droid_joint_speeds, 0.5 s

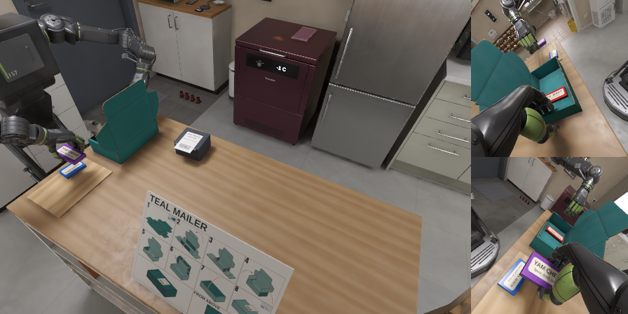R joints 77 49 -78 90 111 -68 -55, 481 -164 978, -1 0 -100, -1 100 0, 50, tips 15 14 124, 21 78 126, 4 79 125, -13 79 122, -28 74 109. L joints 56 55 -52 95 99 -75 -48, 468 226 970, -2 0 -100, -19 98 0, 30, tips 15 -24 125, 21 -69 126, 4 -69 125, -13 -70 122, -28 -72 109. Torso joints 460. Base. Camera 1353 -509 1702, -32 63 -71, 88 47 3

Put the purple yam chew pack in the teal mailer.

[0.05, -0.55, -0.09, -0.10, -0.25, 0.19, 0.45, 0.64, 0.000, 0.000, 0.000, 0.000, 0.000, 0.000, 0.000, 0.000, 0.000, 0.000, 0.000, 0.000, 0.000, 0.000, 0.000, 0.00, 0.00, 0.00, 0.00, 0.00, 0.00, 0.00, 0.69, 0.000, 0.000, 0.000, 0.000, 0.000, 0.000, 0.000, 0.000, 0.000, 0.000, 0.000, 0.000, 0.000, 0.000, 0.000, -0.001, 0.000, 0.000, 0.000]
